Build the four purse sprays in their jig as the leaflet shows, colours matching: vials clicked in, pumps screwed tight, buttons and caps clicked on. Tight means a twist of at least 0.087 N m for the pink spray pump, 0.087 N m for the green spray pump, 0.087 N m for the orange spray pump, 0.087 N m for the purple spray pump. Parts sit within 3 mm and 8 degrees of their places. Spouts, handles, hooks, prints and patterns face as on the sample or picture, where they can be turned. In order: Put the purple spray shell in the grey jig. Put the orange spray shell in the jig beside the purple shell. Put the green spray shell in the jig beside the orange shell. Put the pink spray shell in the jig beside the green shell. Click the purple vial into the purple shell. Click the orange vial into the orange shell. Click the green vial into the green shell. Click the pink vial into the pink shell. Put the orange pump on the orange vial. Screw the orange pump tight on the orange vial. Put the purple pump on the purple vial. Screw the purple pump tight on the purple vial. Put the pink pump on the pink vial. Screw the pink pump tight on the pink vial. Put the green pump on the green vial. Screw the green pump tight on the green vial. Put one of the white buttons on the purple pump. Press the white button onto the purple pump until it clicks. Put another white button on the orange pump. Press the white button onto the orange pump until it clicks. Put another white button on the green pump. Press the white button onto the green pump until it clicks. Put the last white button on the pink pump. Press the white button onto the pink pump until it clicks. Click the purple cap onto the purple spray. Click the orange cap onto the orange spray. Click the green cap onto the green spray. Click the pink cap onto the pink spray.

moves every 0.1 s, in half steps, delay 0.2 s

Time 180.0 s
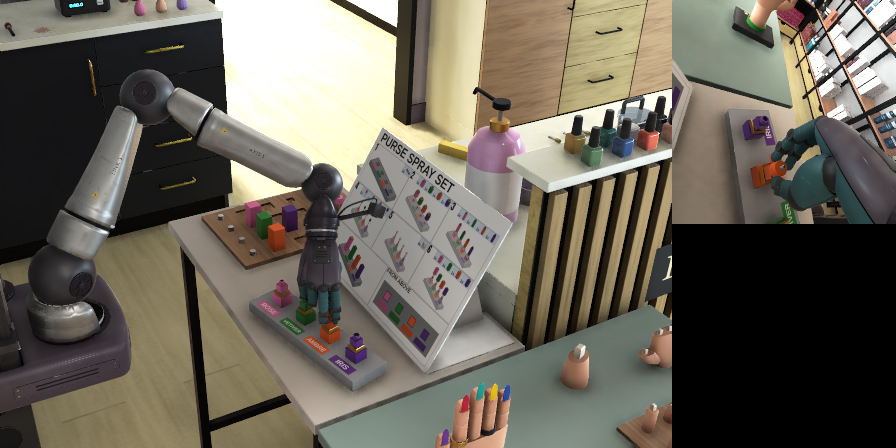C531 R497736569500600500502500400014t513532624i526562626m505561624r490543556l478542551e414649610

R492432520500488500500t501497501i498502500m501502501r500499504l500499503
R484422544500480498500r500500503l500500502
R473436577498470498500r500500502l500500502
R461462602498462498500t501500500
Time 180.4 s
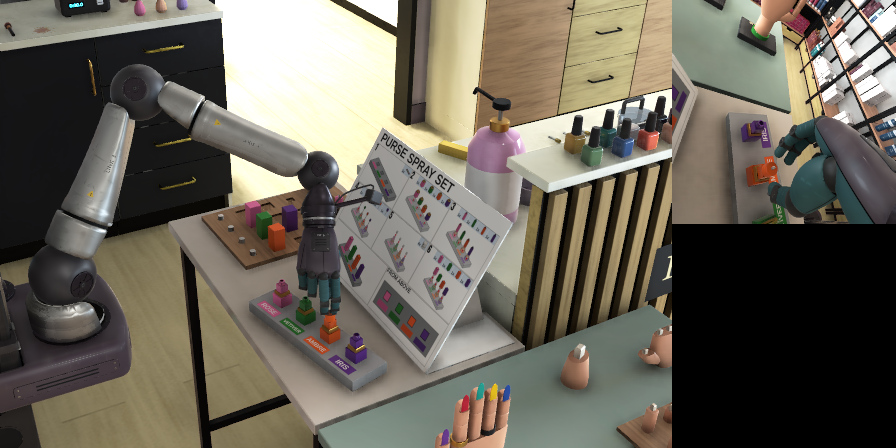C531 R496729570500600500507500400029t514525624i524569625m506568625r490541561l478540555e411646608

R457486619498454498500r500500502l500500502e427470490
R454500626498448500500r500500502l500500502e430474487
R454508628498442500500r500500502e436478486
R454510628496438501500r500500502e442482485
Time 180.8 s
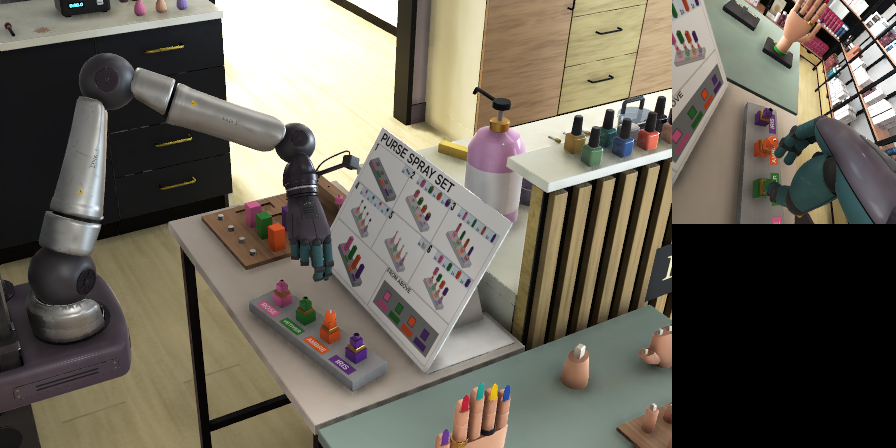C531 R491722587501600499529498404029t515525624i524569625m506568625r490541564l478540558e398640607

R452510628496434501500
R452510628496432501500l501499501
R454510628496430501500
R454510628496428501500
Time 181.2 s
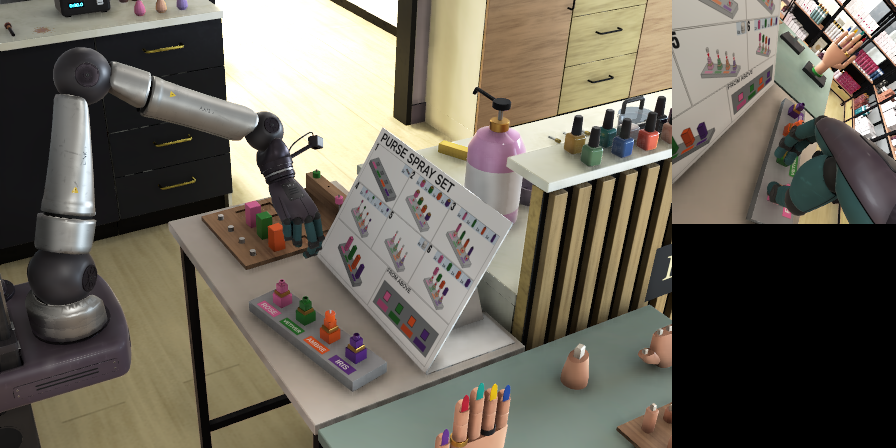C531 R483724608501600497561496421029t515525624i524569625m506568625r490541566l478540559e388637604

R457510629496426503500
R459510629496424503500
R465510629496426503500
R475510631496428503500
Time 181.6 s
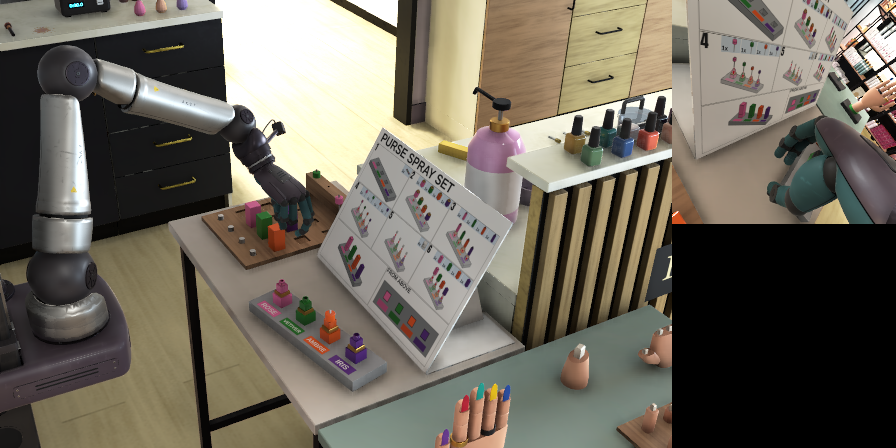C531 R476726630502600494588495452029t515525624i524569625m506568625r490541566l479539560e383635602

R494510634496430503500
R518510629496432503500
R548510615496434503500
R577508597496438503500
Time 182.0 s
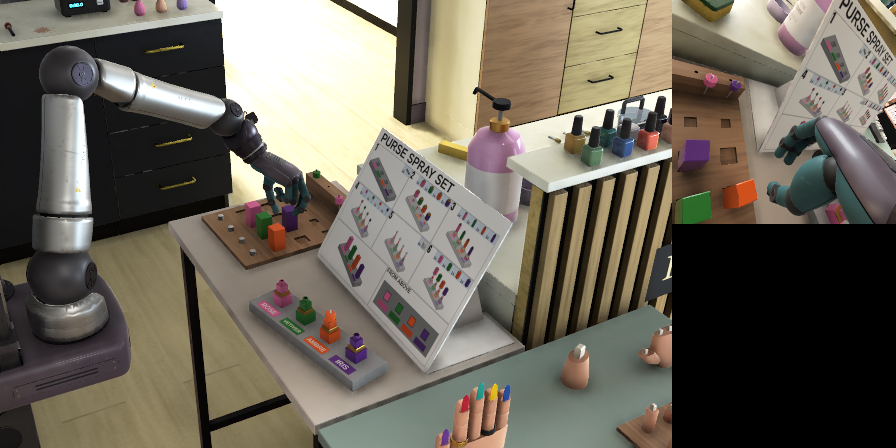C531 R473728652503600493600496492029t515525624i524569625m506568625r490541566l479539560e383636604

R604506573499444504500
R619504554499450504500
R624506540500458502500
R617508532500466502500
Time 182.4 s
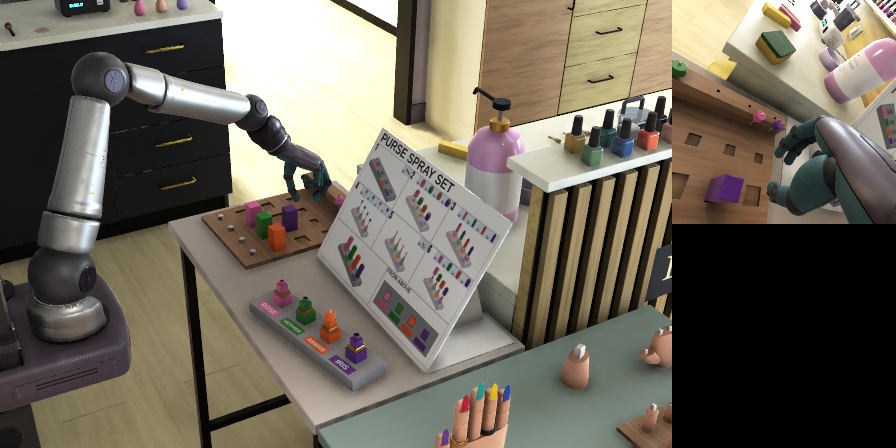C531 R485730669504600491596499526029t515525624i524569625m506568625r490541566l479539560e394640609

R592514520500476500500
R564514512500484500500
R535510503
hold
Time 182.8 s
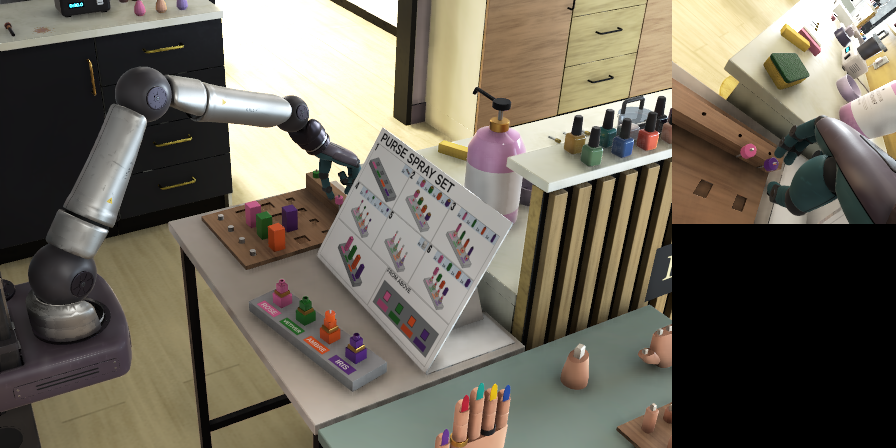C531 R503732674504599490590501544029t515525624i524569625m506568625r490541566l479539560e412648610

hold
R502500498502500500500
hold
hold
R499512496
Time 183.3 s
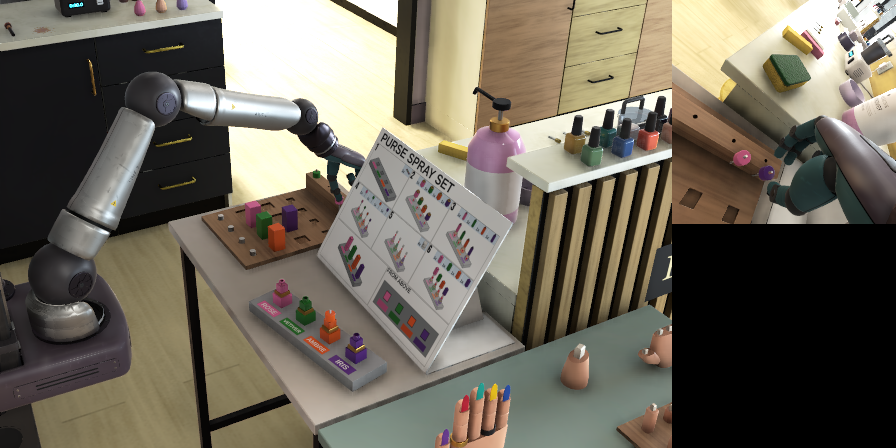C531 R506733675504599491589500546029t515525624i524569625m506568625r490541566l479539560e416650611

R499526496
R499536496
R497536496
R497526496
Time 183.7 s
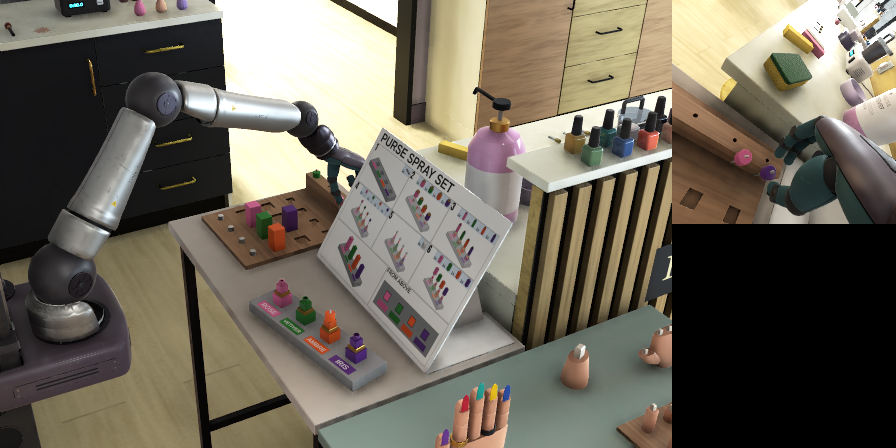C531 R506734675504600491589500546029t515525624i524569625m506568625r490541566l479539560e417650611

hold
hold
hold
R500498498
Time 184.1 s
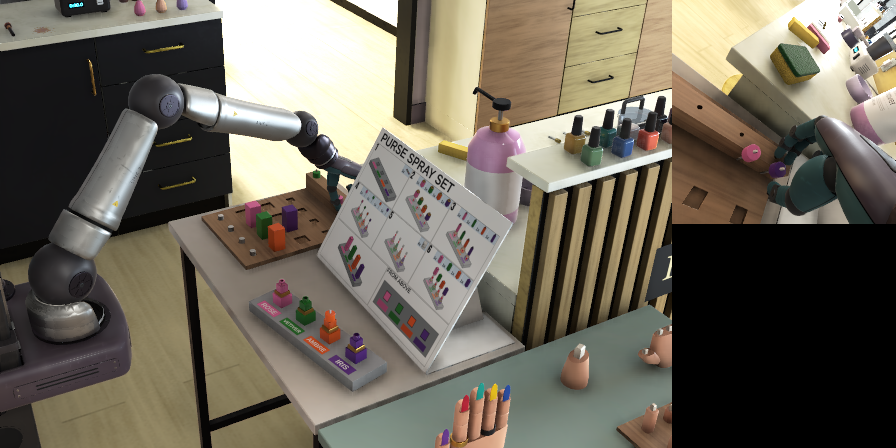C531 R506739675505600491589500546029t515525624i524569625m506568625r490541566l479539560e417652612

Ri500499500
Rt500505500i500495500m500496500
hold
Rt500505500i500495500m500496500
Rt500504500i500495500m500496500
Rt500504500i500495500m500496500
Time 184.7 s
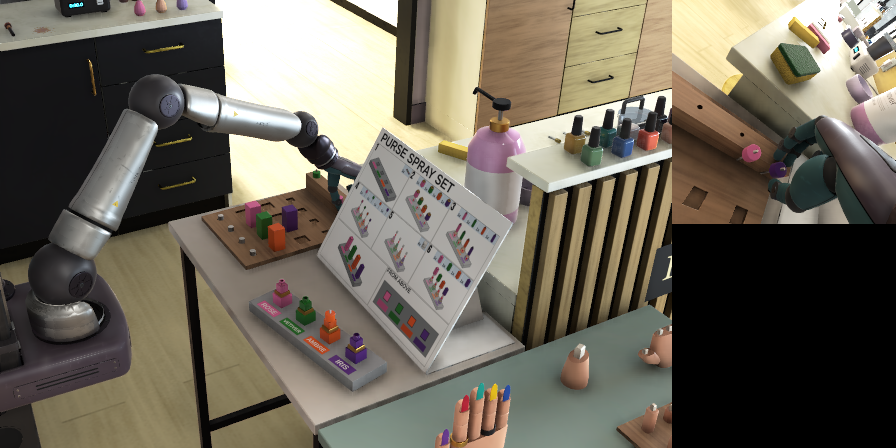C531 R506739675505600491589500546021t515529624i524565625m506565625r490541566l479539560e417652612

Rt500504500i500495500m500496500
Rt500499500i500494500m500495500
Rt500503499i499498499m500499500
Rt501511496i499496498m500497498r500500498l500501498
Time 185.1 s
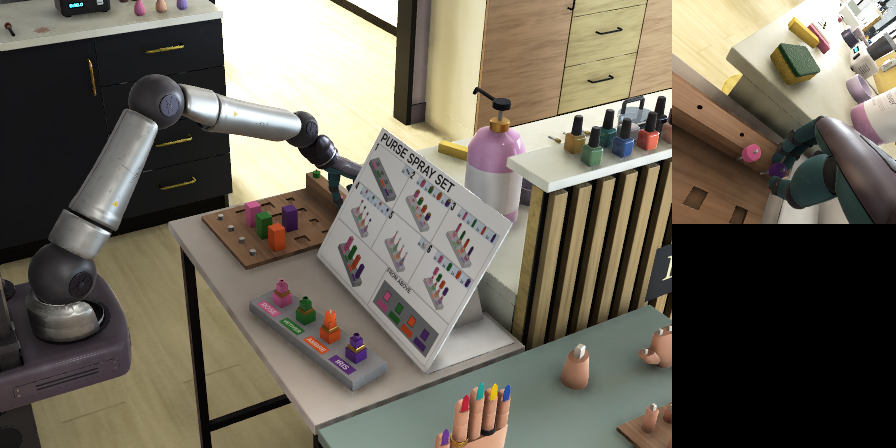C531 R506739675505600491589500546014t515532625i524560626m506561625r490541566l479539560e417652612

Rt502520494i498494497m499495497r500500497l500500497
R500488498t502520493i498492497m499493496l501500497
R500472498t502518494i498491497r500500497l501500497
R500448498i498490497r500500497
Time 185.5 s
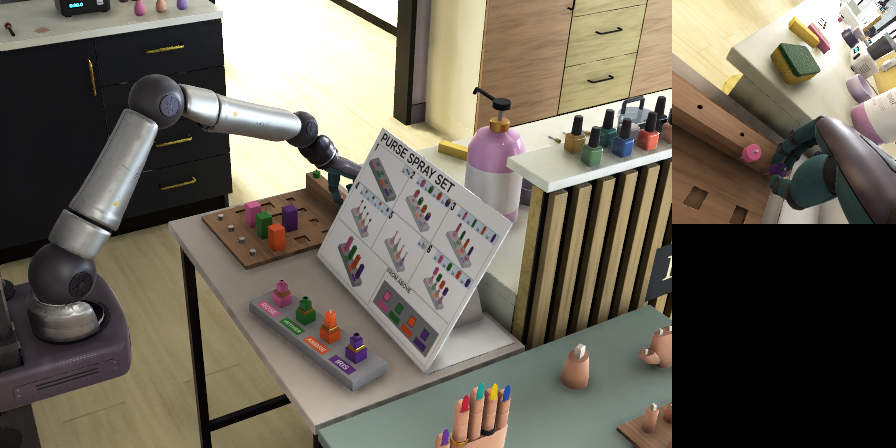C531 R506739675504600491589500546011t515534624i524560625m506560625r490541564l479539558e417652612

R500424498l500500498
R496406493500482502500t501516494r500500497l500500498
R489390484499454504500
R477394466497424507500i499490496r500501497l500501498
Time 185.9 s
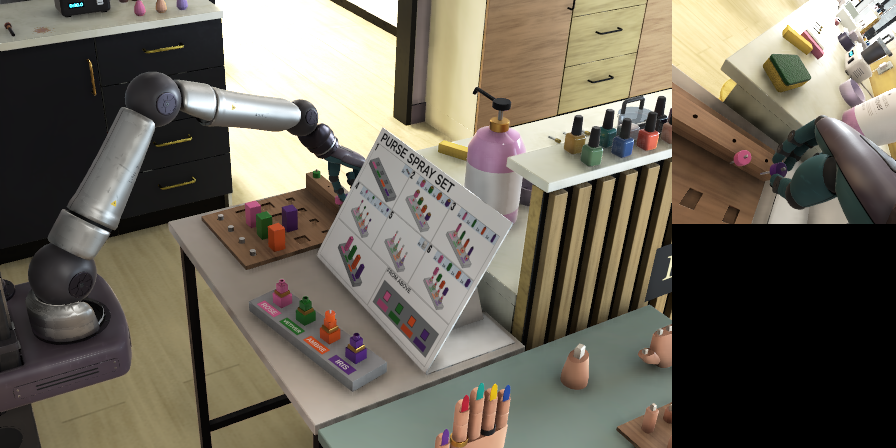C531 R506731675505600491588500547011t515534624i523560626m506560624r490540561l479539555e416650611

R460410445496398509500
R450438424496382509500
R449464408498372509500i498491497r499501498l500501499
R457482396498368509500
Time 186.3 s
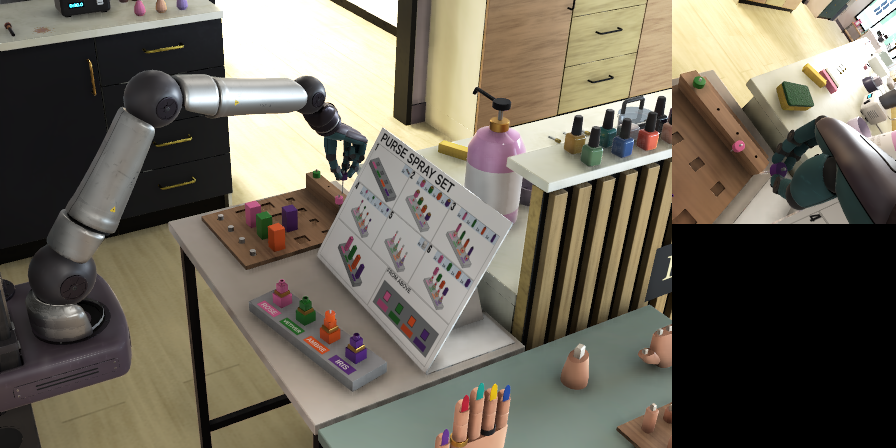C531 R501716669504599490561505579010t515534624i524559625m506560624r491541558l479540552e420643595

R470494382500368508500
R484498371500382508500
R497500362502410508500
R504502358501440506500
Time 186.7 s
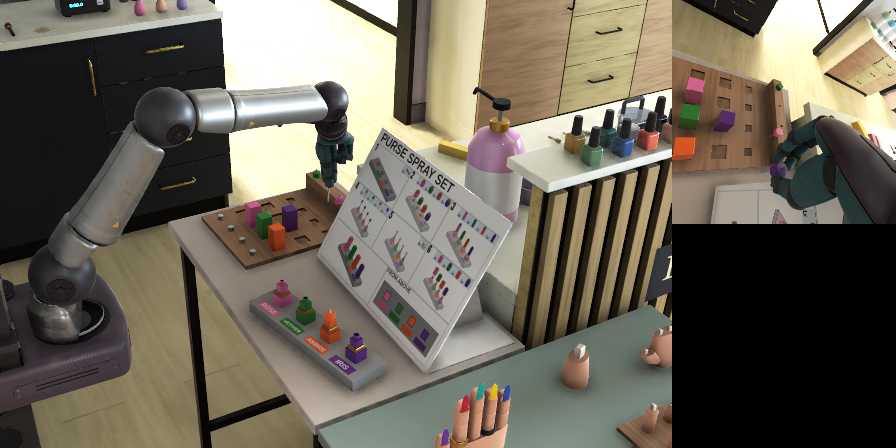C531 R495713652507599491492509599010t515534624i524559625m506560624r490542556l478541552e429643576

R512504357502468502500
R516504356
R518504358502496500500
R521504359502500500500
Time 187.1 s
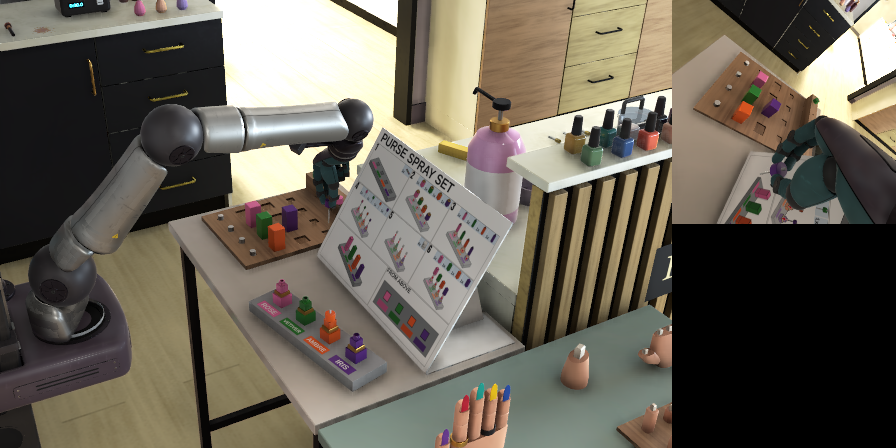C531 R496713630508600495460508591010t515534624i524559625m506560624r490542556l478541551e433646564

R521502361502500500500
R521502361502500500500
R521502361504500497500
R523502361
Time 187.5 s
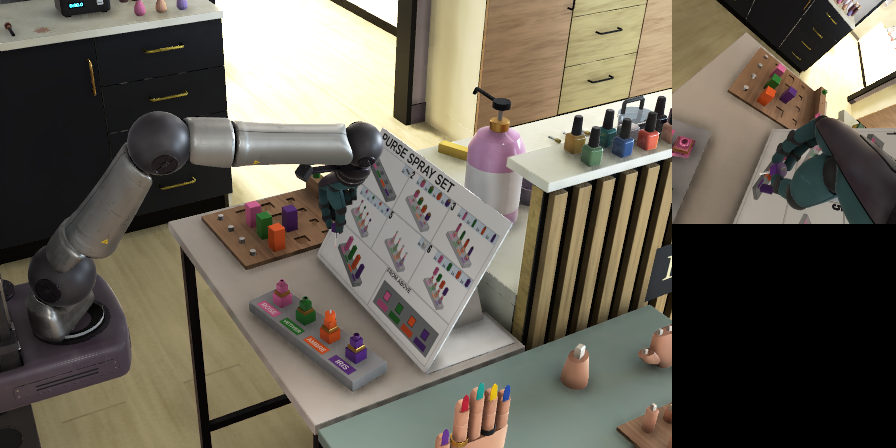C531 R500714607508600496459507591010t515534624i524559625m506560624r490542556l478541551e431644554

R523504361502500498500
R523506361502500498500
R521508363
R520512365504500497500
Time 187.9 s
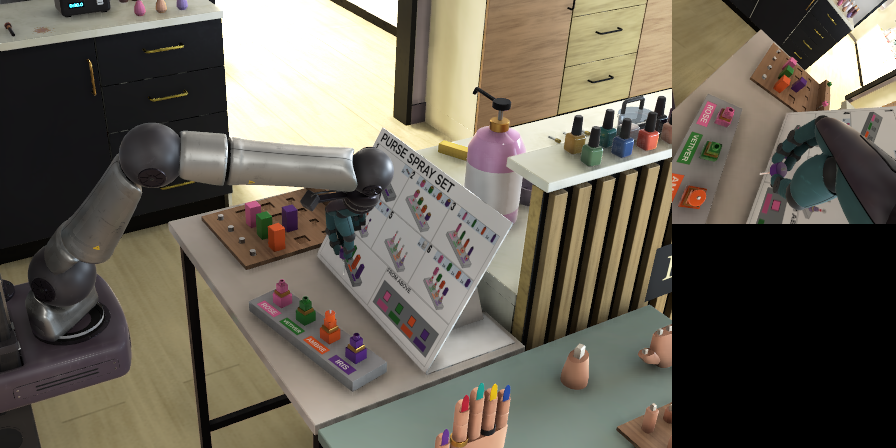C531 R504714584510600498459506591010t515534624i524559625m506560624r490542556l478541551e429645545

R519518372
R516526389
R512532418t502516495i498490496r500501499l500501499
R507528452
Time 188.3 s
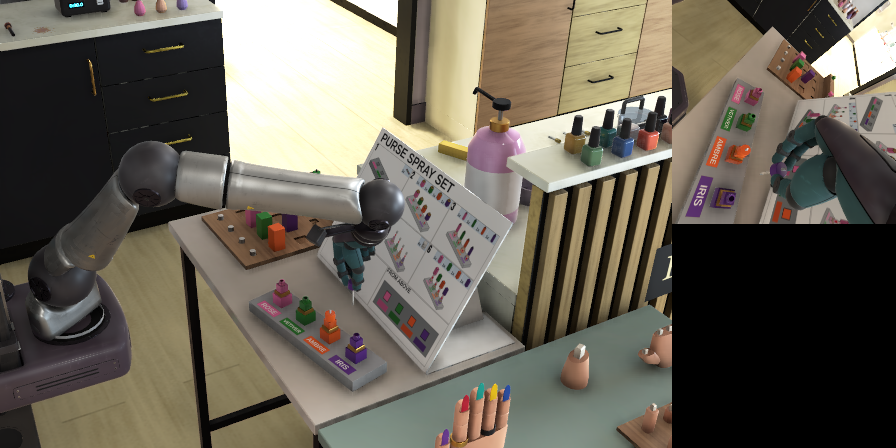C531 R508717562511599500459504591010t515534624i524559625m506560624r490542556l478541551e430649537

R502518477500500500500
hold
hold
hold
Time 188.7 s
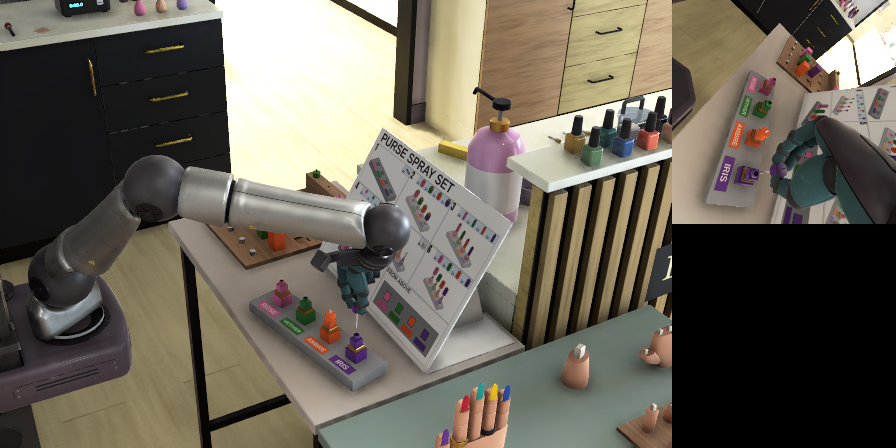C531 R510721554511599500459504591010t515534624i524559625m506560624r490543555l478542551e432653533

hold
hold
hold
R496498503
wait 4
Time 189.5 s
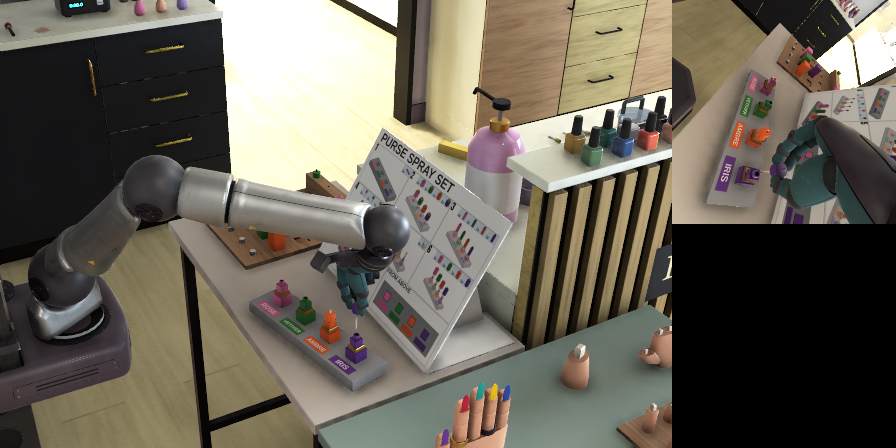C531 R510721554511599500459504591010t515534624i524559625m506560624r490543555l478542551e432653533

R496502501503500495500
R496508501504500491500
R494514499504500489500
R494522499504500489500
R494534501
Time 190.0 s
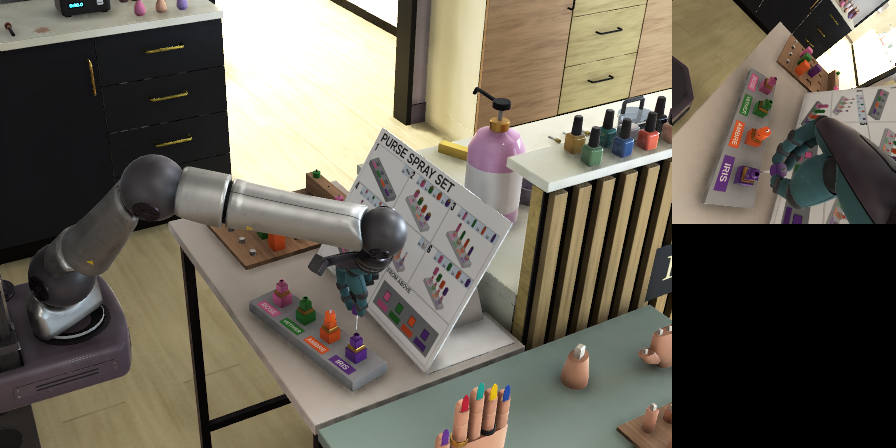C531 R510722554513599501460504591010t515534624i524559625m506560624r490543555l478542551e432652532

R496546501
R498550500
R498544500
R496536501
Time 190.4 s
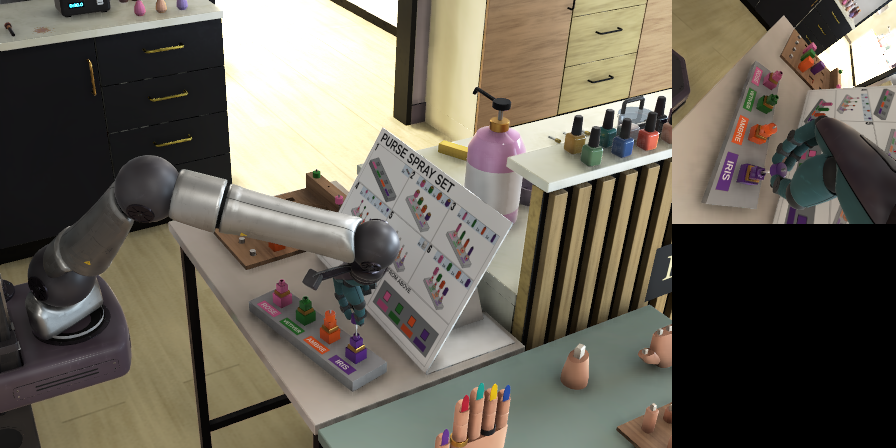C531 R509728554517598503460504591010t515534624i524559625m506560624r490543555l478542551e430652531

R496530501
hold
R498510500
R498502500
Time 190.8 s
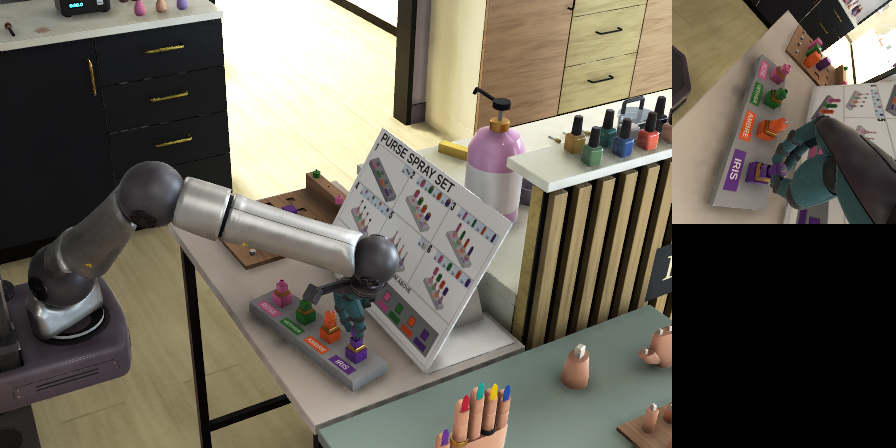C531 R509734554517598503460504591010t515534624i524559625m506560624r490543555l478542551e431654530

hold
hold
R498500500502526500500
R496500503502556500500
R497500505500592500500
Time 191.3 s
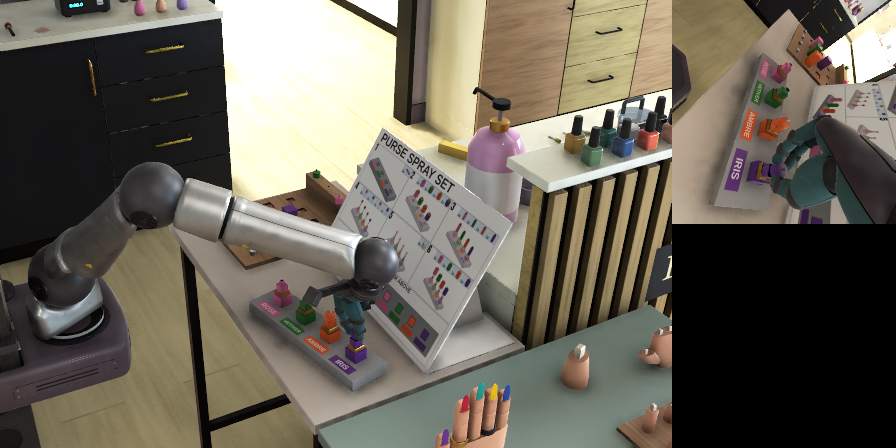C531 R509735554517598503460504592010t514534624i524559625m505560624r490543555l478542551e432654530

R497500505500618500500
R497500505500634500500
R499500504500640498500
R499500504500640498500
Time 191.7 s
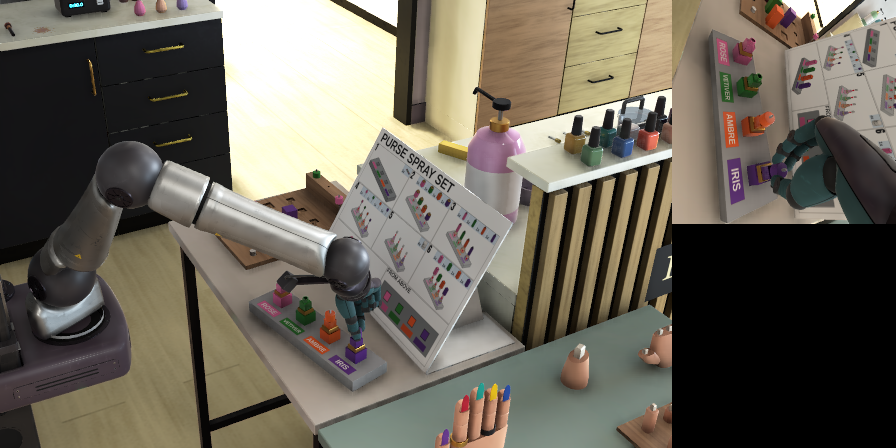C531 R509735554516598494511504599010t514534624i524558625m505560624r490543555l478542551e424647532

R499502504500636498500
R500500502500620498500
R500500502500602498500
R500500502500590498500
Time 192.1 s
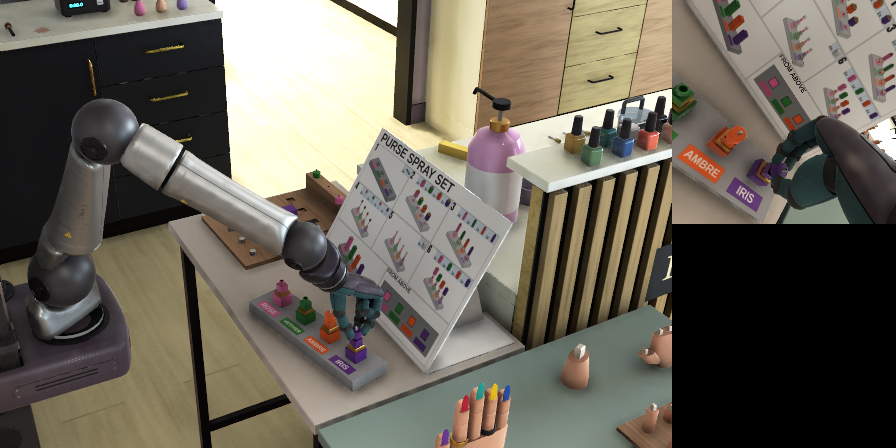C531 R509735555507598484578505563010t514534624i524558625m505560624r490543555l478542551e413636545

R502500502500584498500t504517494m501493498e501496606
R502500502500582498500
R502502502498580498500e511512608
R502500502498582500500
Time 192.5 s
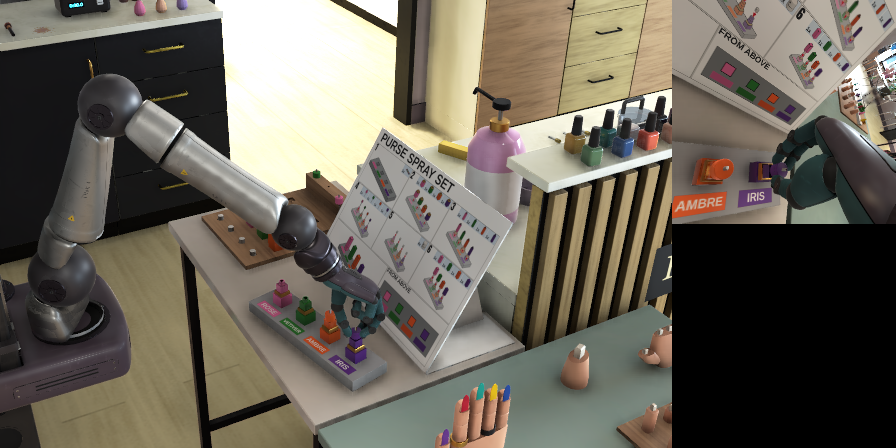C531 R509735555498599483599505515010t514534624i524559625m506560624r490543555l478542551e411633563

R504502499498596500500
R504500497498616500500
R504500497496632501500
R504498497494640501500
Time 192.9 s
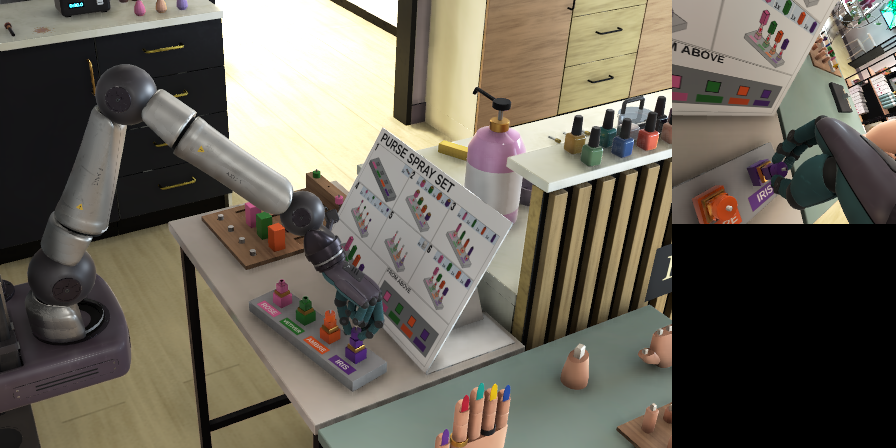C531 R509735555490599487594505466010t514534624i524559625m507560625r490543555l478542551e413635580

R504498497494644501500t505516495i498490497
R501498496496644501500
R499500496496644501500
R499500496498644502500
